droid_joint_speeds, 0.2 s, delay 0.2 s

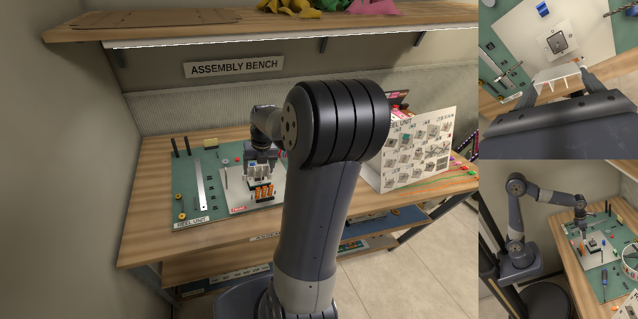R joints 8 25 91 0 64 2, 473 -54 163, 1 1 -100, -17 -99 -1, 82. Torso joints 519. Base. Camera 20 133 688, 70 -18 -70, -25 -97 0

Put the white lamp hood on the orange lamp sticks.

[0.05, 0.08, 0.15, 0.02, -0.25, -0.11, 0.35, 0.000, 0.000, 0.000, 0.00]
